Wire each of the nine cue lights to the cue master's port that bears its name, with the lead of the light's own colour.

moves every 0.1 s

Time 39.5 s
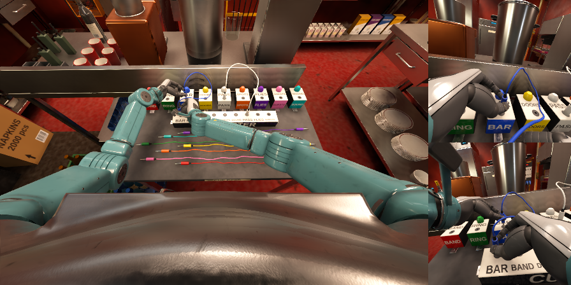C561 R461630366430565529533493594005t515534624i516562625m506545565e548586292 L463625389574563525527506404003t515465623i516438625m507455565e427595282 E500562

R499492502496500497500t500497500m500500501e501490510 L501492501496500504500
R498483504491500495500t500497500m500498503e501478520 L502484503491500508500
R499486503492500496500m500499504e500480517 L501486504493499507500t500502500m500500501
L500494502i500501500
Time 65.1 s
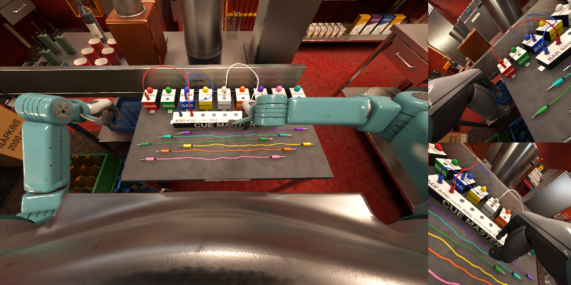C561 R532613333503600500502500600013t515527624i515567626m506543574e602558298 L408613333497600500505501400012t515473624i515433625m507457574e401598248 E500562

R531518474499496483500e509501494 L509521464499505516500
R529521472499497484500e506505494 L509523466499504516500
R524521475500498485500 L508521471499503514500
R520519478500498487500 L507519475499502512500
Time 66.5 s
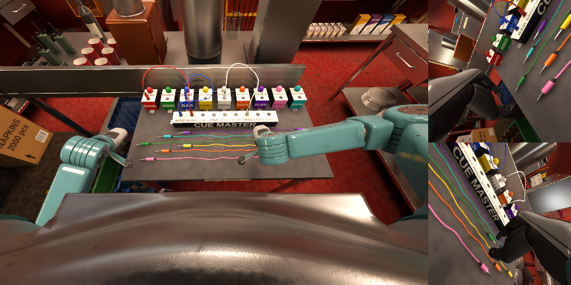C561 R548625317534594501497500600013t515527624i515567626m506543574e604563294 L411626315466594501498500400012t515473624i515433625m507457574e404599224 E500562

B507477500
R503501501500500500500 B510464500
B511458500
B510463500
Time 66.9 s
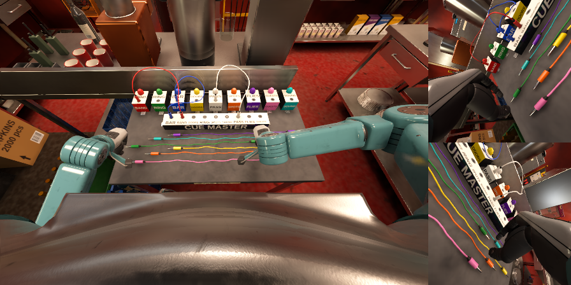C561 R548626317534594501497500600013t515527624i515567626m506543574e604563294 L411625314466594501498500400012t515473624i515433625m507457574e403599224 E500562

B506477500
hold
hold
hold
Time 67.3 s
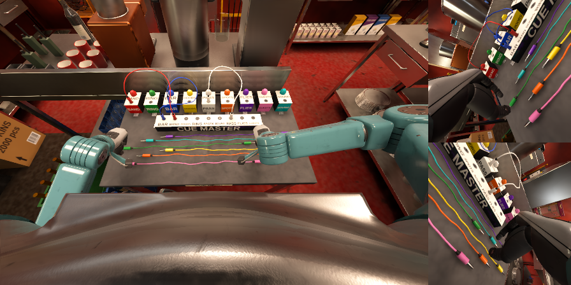C561 R548625318534594501497500600013t515527624i515567626m506543574e604563294 L411626315466594501498500400012t515473624i515433625m507457574e404599224 E500562

hold
hold
hold
hold
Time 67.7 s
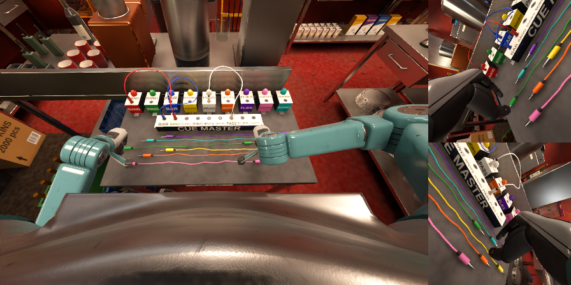C561 R548626318534594501497500600013t515527624i515567626m506543574e604563294 L411626315466594501498500400012t515473624i515433625m507457574e404599224 E500562

R501514499 L501515499
R502526499 L503527498
R502520499 L502520498
R500507500 L500507499
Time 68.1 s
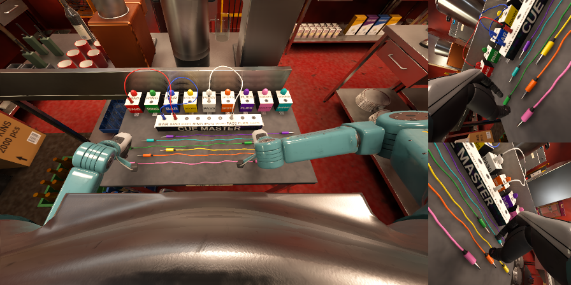C561 R549633317534594501497500600013t515527624i515567626m506543574e603566292 L412633314466594501498500400012t515473624i515433625m507457574e406599222 E500562

hold
R500500500
R500501499500500499500 L501501499500500501500
R499507495500499493500 L501506495500500507500
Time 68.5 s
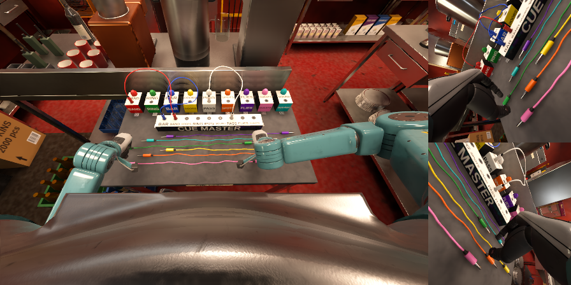C561 R549633317534594501497500600013t515527624i515567626m506543574e603566292 L412633314466594501498500400012t515473624i515433625m507457574e406599221 E500562

R497513490501498487500 L502512491500501513500
R496516487501498484500 L502516489500501515500
R496516487501498484500e469516508 L503516489500501515500
R497516488501498485500 L503517490501501515500
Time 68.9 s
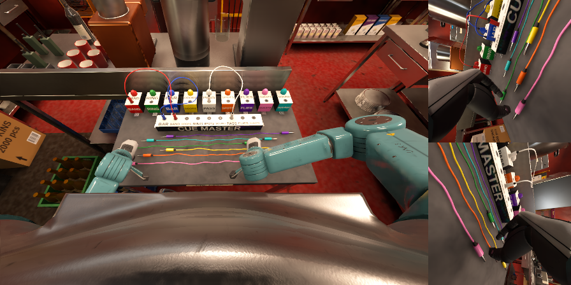C561 R548638313551586503494500600013t515527624i515567626m506543574e592573295 L412638310449586501497500400012t515473624i515433625m507457574e411600217 E500562

R497517490501499486500 L503518491501501515500
R497519492500499487500e467507509 L502518493500500514500
R498518496500499488500e463497515 L502518496500500512500
R499513500501500493500e475497510 L501514499
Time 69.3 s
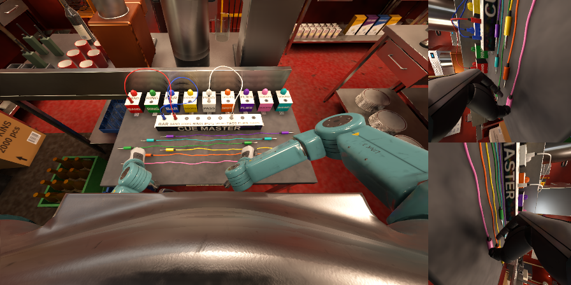C561 R548645309568573505492500600013t515527624i515567626m506543574e578576299 L412645307432573502497500400012t515473624i515433625m507457574e417602215 E500562

R499510500 L500510500500500502500
R500507499 L500507500
R500506500 L500506500
hold
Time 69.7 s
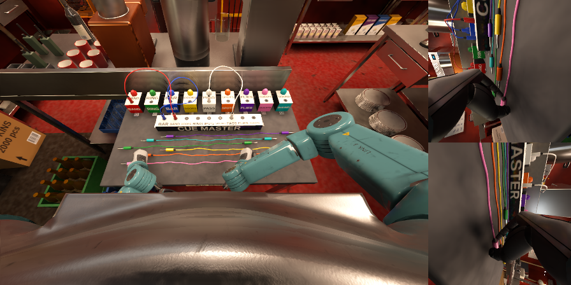C561 R548649309571571506492500600013t515527624i515567626m506543574e575577299 L413649307429571502497500400012t514473624i515434625m507457574e418603215 E500562

L500503500
R500502500i501499499
Lt502500500
Rt501502501i501495500 Lt501497500i500501500
R500501500t501504500i500496500 L500502500t501495500i500504500
R500500500t501505500i500495500 L500501500
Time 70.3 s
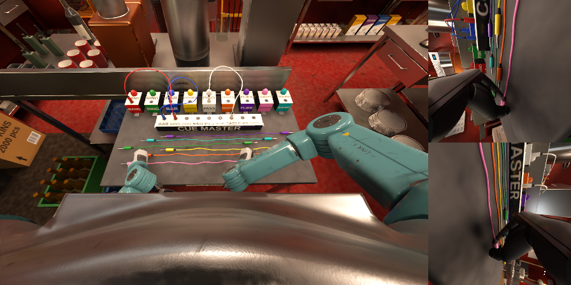C561 R547649309571570506492500600013t514527625i515566626m506544574e575577299 L413649307429570502497500400012t514472624i515434625m507457574e418603215 E500562

Rt501506500i501493500 Lt501495500
Rt501505500 Lt501496500i501505500
Rt501505500i501493500 Lt501496500i501505500
Rt500505500i501492500 Lt501496500i501506500
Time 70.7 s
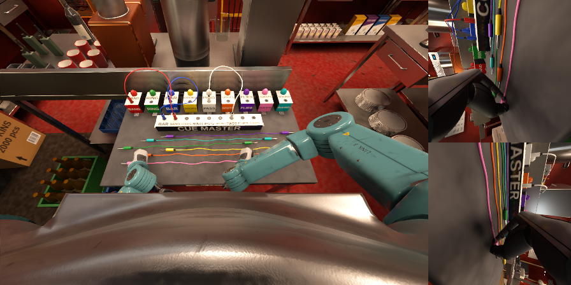C561 R547649309571571506492500600004t515533625i515560626m506544574e575577299 L413649307429571503497500400004t515466624i515437626m507457574e418603215 E500562

Rt500501500i501496499 Lt501496500i501507500
Rt501505498i502492497m500500499 Lt500496500i501507499
Rt502510496i502488495m500500497 Lt500498499i501505498
Rt502514495i502487494 Lt501494498i502509497m500500498
